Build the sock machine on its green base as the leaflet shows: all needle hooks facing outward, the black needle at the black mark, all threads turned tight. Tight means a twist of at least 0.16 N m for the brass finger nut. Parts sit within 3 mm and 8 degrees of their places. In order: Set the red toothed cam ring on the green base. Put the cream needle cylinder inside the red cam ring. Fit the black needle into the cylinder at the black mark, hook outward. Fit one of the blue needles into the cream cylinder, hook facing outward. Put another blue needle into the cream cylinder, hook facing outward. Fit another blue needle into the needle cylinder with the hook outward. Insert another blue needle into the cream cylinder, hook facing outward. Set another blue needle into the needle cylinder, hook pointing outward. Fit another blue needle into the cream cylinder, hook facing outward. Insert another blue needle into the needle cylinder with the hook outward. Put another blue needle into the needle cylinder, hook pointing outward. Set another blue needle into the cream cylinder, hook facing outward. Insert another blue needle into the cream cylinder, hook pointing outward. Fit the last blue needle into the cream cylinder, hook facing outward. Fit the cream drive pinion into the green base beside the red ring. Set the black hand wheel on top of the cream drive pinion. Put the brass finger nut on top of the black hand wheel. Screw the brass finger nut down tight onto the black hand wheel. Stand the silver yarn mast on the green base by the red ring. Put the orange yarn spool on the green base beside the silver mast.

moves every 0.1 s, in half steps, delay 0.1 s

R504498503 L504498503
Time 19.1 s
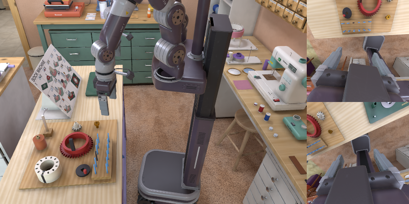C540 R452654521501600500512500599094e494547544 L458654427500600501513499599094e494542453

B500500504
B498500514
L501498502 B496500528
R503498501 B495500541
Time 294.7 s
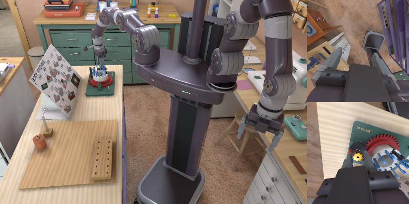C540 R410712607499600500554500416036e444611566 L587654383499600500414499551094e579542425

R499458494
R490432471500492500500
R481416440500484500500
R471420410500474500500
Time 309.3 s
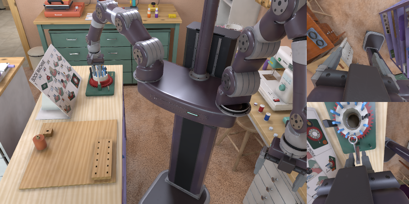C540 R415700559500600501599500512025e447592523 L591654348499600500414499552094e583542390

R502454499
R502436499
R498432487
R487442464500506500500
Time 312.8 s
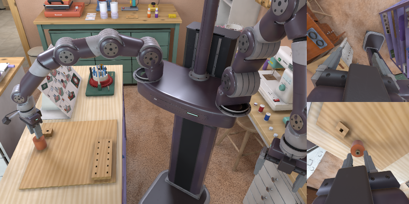C540 R368709438500600500584500446036e420608450 L590654347499600500414499552094e583542390

hold
hold
R502510499
R502524499
R503526501
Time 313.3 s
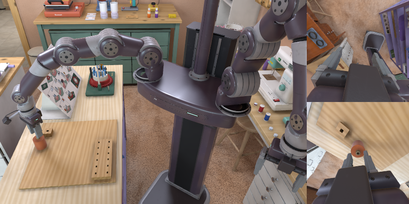C540 R368709438500600500584500446036e420609451 L590654347499600500414499552094e583542390

R503520501
R503510501
R503502501498500501464
hold
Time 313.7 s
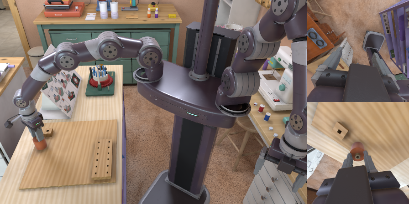C540 R368714438500600500584500446036e419613450 L590654347499600500414499552094e583542390

hold
hold
R501496502
R501486502
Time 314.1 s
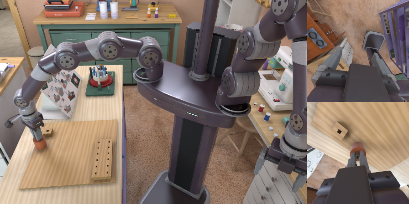C540 R368714438500600500584500446014e419613451 L590654347499600500414499552094e583542390

R504474504
R513460522500504500500
R526452547500508500500
R541452578500514500500
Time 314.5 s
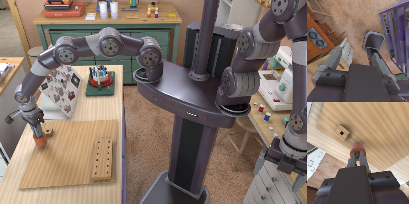C540 R369709441499600499583500444014e420607452 L590654347499600500414499552094e583542390

R554460600501516497500
R560466613501518497500
R561472615501520497500
R561476615501520497500
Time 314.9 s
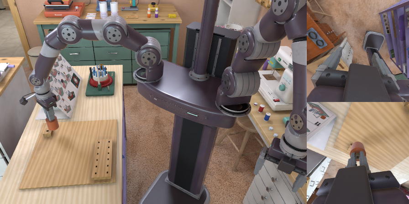C540 R380701462499600499575500434014e423591463 L590654348499600500414499552094e583542390

R560480617502520499500
R562482616502518499500
R562482616501518497500
R562484616501520497500
